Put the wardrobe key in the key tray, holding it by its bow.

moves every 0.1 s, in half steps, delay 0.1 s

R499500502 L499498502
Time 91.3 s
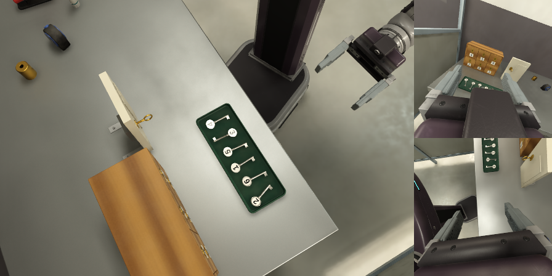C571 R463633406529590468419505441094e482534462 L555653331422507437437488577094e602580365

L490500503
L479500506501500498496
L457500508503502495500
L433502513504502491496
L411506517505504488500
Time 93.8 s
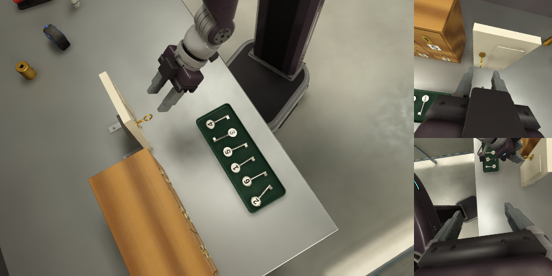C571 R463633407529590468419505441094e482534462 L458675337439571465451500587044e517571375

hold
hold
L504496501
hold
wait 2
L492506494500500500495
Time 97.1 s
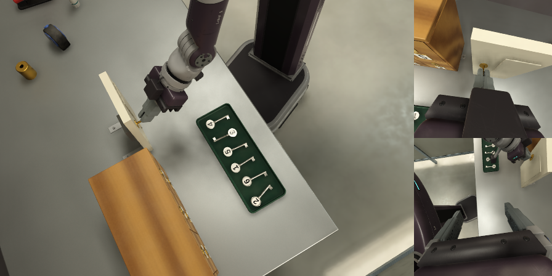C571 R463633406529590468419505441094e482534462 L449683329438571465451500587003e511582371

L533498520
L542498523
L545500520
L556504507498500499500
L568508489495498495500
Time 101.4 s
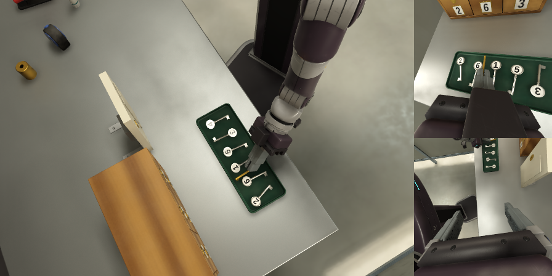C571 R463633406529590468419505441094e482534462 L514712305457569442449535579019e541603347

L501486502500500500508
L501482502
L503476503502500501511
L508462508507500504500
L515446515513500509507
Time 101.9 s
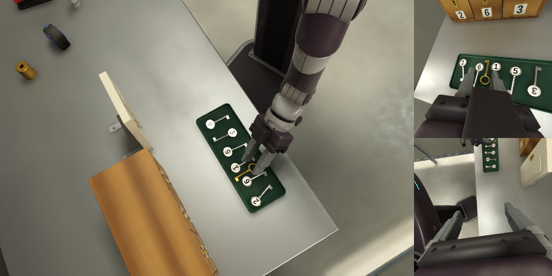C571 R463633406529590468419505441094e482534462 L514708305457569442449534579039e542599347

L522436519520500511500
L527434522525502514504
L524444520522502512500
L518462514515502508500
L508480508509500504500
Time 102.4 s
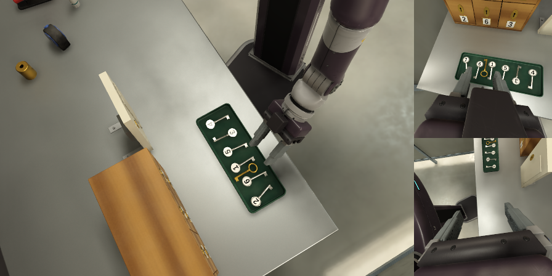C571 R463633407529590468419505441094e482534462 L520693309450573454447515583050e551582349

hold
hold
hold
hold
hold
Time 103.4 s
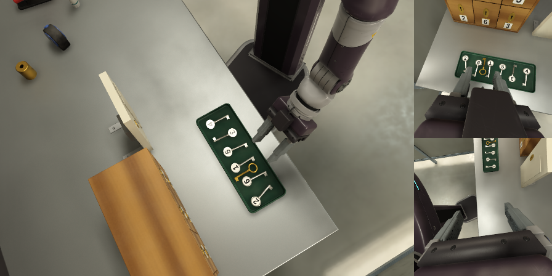C571 R463633406529590468419505441094e482534462 L521690310448574457446511584050e553580349

hold
hold
hold
hold
hold
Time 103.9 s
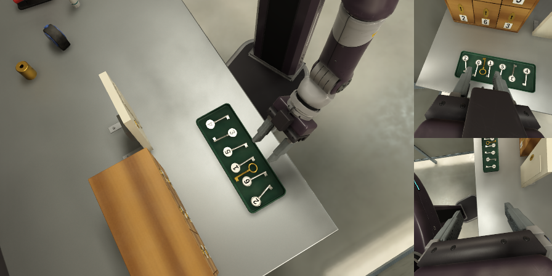C571 R463633406529590468419505441094e482534462 L521690310448574457446511584050e553580349

done
